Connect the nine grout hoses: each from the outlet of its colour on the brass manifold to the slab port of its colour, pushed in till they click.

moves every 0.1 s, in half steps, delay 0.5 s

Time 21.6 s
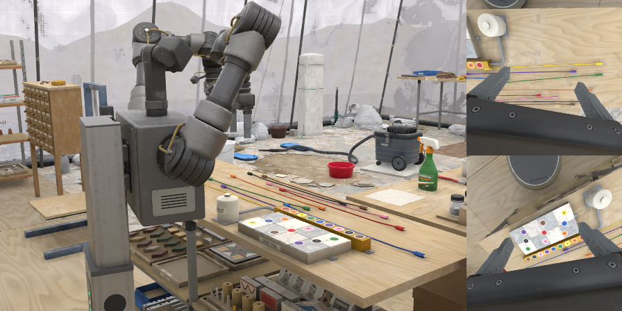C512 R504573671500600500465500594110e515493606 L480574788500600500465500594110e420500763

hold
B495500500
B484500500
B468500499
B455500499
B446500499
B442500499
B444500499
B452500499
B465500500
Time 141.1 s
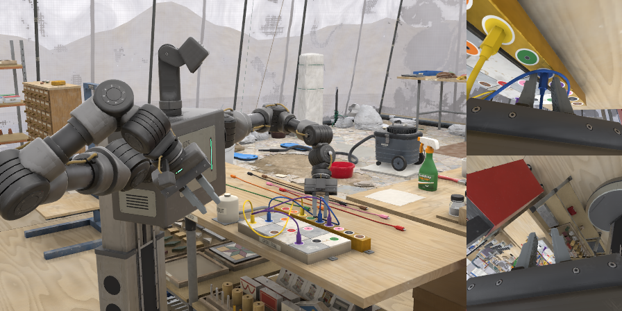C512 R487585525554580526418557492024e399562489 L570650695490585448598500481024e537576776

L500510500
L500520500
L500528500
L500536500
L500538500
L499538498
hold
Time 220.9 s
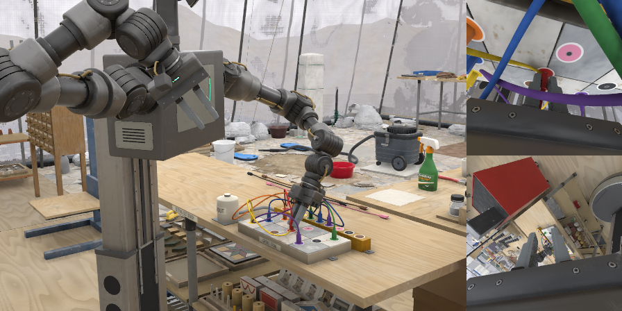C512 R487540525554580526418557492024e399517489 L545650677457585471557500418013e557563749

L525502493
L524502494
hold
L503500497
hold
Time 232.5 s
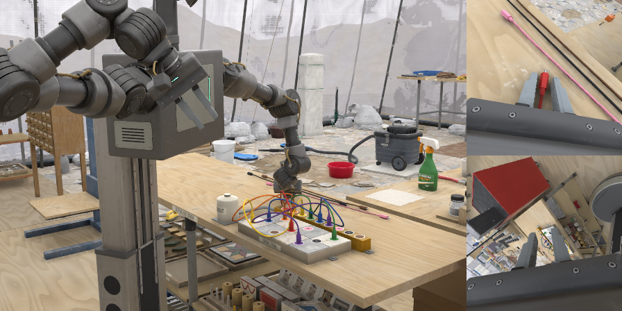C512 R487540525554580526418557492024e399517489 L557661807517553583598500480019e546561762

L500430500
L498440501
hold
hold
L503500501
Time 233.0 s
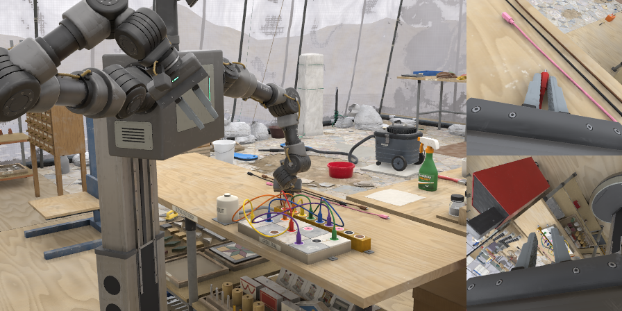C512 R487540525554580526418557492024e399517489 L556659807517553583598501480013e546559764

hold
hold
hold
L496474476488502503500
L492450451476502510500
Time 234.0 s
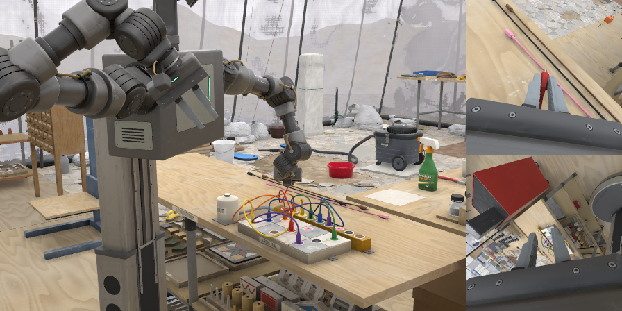C512 R487540525554580526418557492024e399517489 L556646804517557581598501479013e540545773

L491456430445506519500
L491462423445506519500
L488466420445506519500
L488474416445506519500
L488478412444506517500
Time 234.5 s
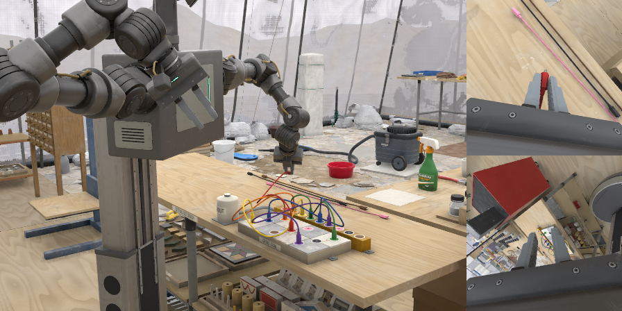C512 R487540525554580526418557492024e399517489 L554633790508582557597507475013e524529783

L487486410446506517500
L486490408445506515500
L487494403444506516500e503514501
L488498401444506516500
L488510396445506515500
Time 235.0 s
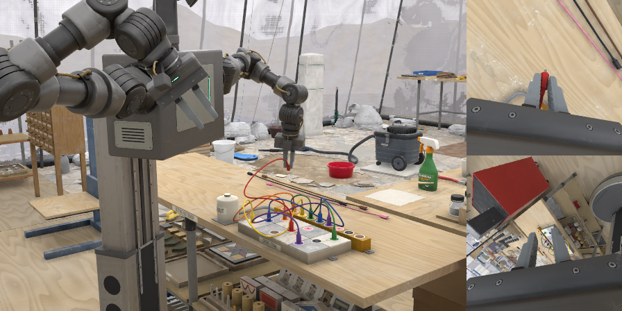C512 R487540525554580526418557492024e399517489 L551624770494599512594510466013e510524787

L487528399451504512500
L490562415466502508500
L493592438482502503500
L496600465
L497588488
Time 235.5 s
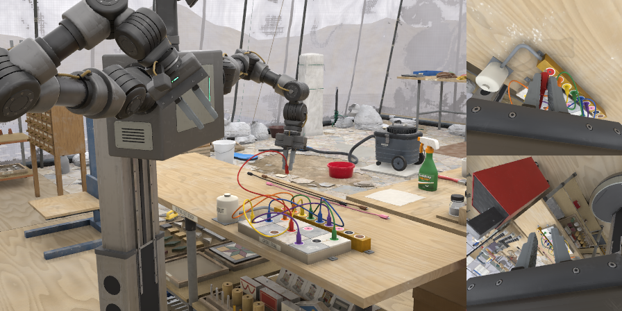C512 R487540525554580526418557492024e399517489 L548622750482595473591505459013e510526787

L499554498
hold
L500502500
hold
hold
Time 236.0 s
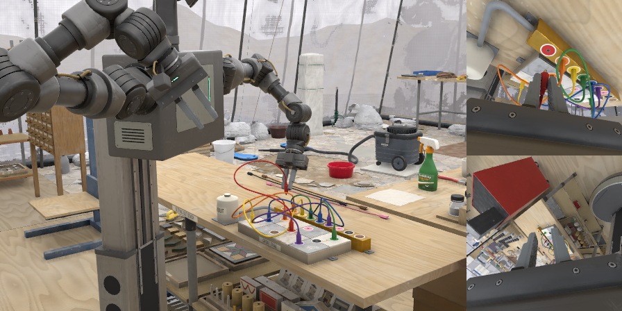C512 R487540525554580526418557492024e399517489 L545637732475584451590501456013e524531783

hold
hold
hold
hold
hold
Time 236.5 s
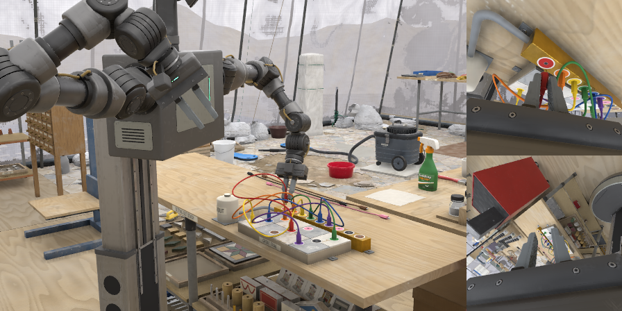C512 R487540525554580526418557492024e399517489 L545644732476584452590500456013e528533781

hold
hold
hold
hold
hold
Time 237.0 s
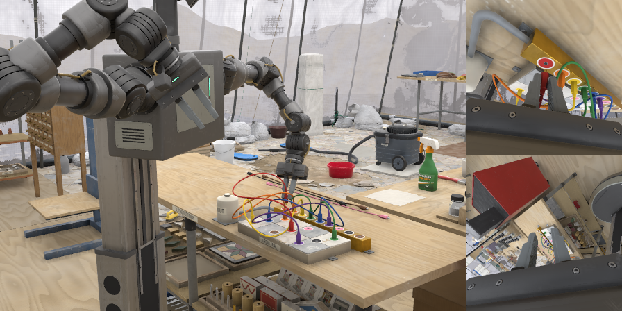C512 R487540525554580526418557492024e399517489 L545644732476584452590500456013e528533781

L498508501
L497516499
L497520499
L498516501
L500514500
L500514500
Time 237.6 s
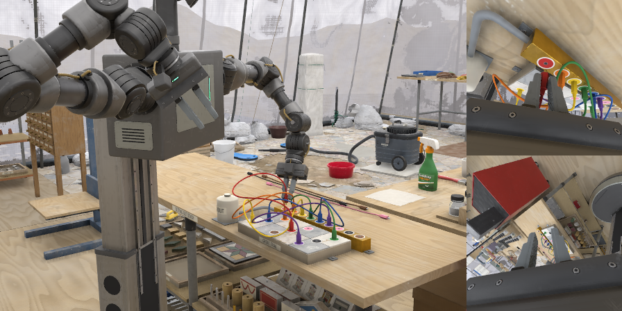C512 R487540525554580526418557492024e399517489 L545644732476584452590500456013e528533781

L500520500
L500526500
L500532500
L500536500
L500534500504500500500
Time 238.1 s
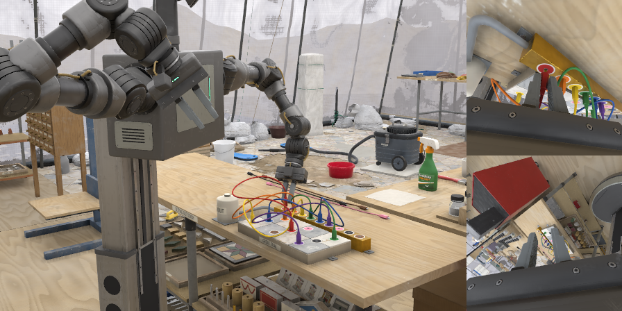C512 R487540525554580526418557492024e399517489 L545648732476584451590500456013e531535779

L498528501
L498518501
L498508501
L500502500
L500498500
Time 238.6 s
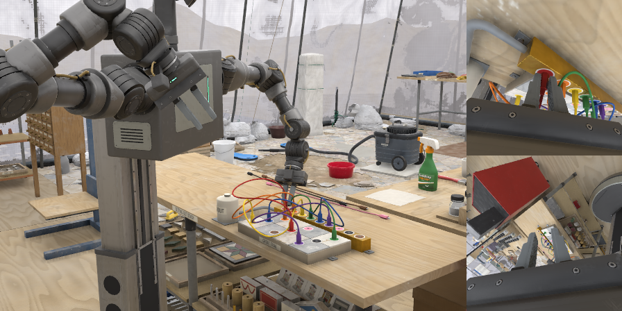C512 R486541524554580526419558492024e399517489 L545650732476583450590500456013e532536778

hold
L500496500
hold
hold
L500496500500500500511
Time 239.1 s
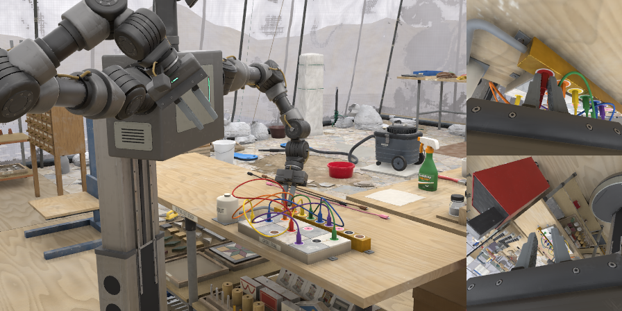C512 R487541525554580526418557492024e399517489 L545650732476584451590500456013e532536779

hold
hold
hold
L502496506
L509464522
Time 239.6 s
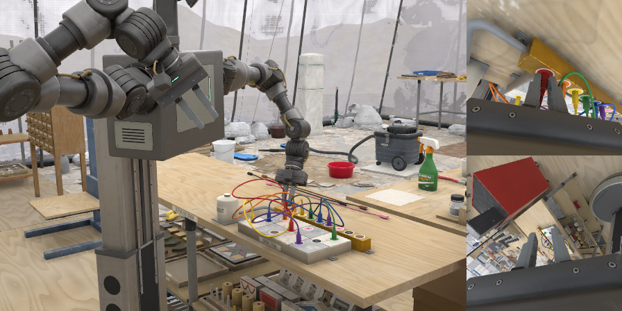C512 R487540525554580526418557492024e399517489 L545650732476584452590501456013e532536779

L519426540
L522394547498502496500
L522386541496506491500
L527400523491518480500
L540426507488528466500
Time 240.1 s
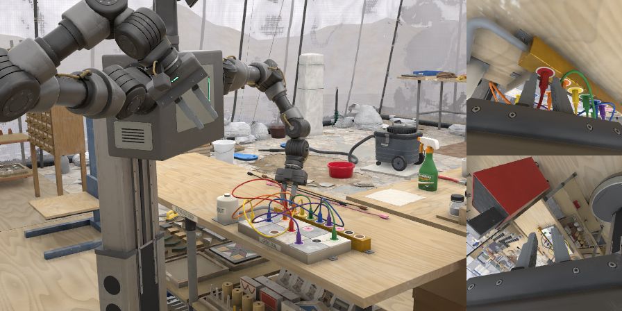C512 R487540525554580526418557492024e399517489 L545650732476584452590500456024e531536779

L556456498486534458500
L564476496487536455500
L566488496489536455500
L564494496489536455500
L561496495490534452500e503508497
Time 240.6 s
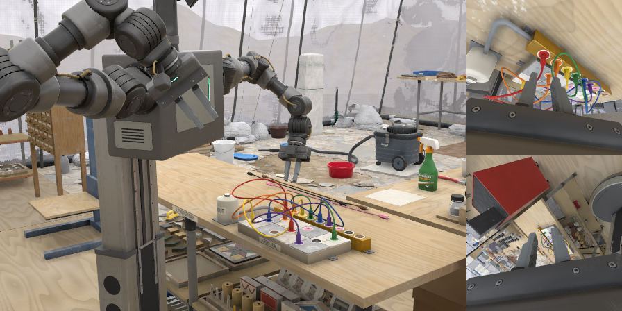C512 R486540525554580526418557492024e399517489 L550628741480585451588494452024e517527785

L559498496493534453500e504512498
L559498496496534451500
L559498496498534451500
L558498497498532451500
L558500497498532451500
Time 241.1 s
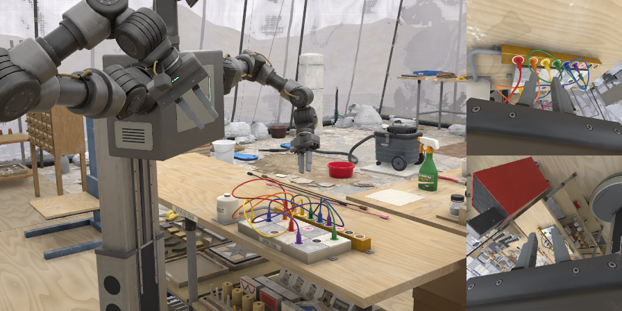C512 R487540525554580526418557492024e399517489 L566621740497584445558457431024e516526786

L556500498500532450500
L556502498502532449500
L556504498505530450500
L558504497506530449500
L558504497508528449500
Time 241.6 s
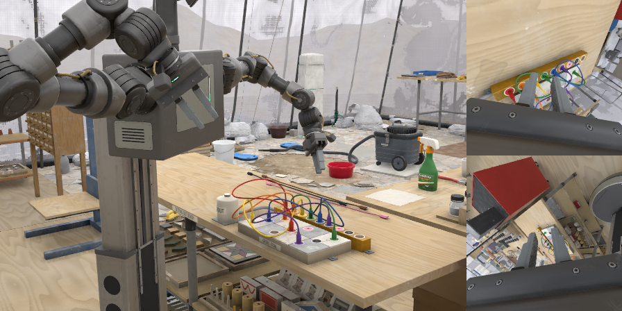C512 R487540525554580526418557492024e399517489 L580621739514580441515439422024e518528785

L558506499508528449500
L558508499510526448500
L560510498511526450500
L564512496513524449500
L566514498515524448500
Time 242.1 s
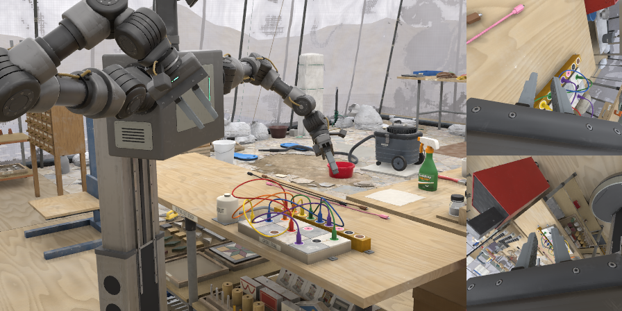C512 R487540525554580526418557492024e399517489 L593621738528573437473443422024e521530784

L571518498515522448500
L573520497514520451500
L576524495511512465500
L573524497505506482500
L551516498
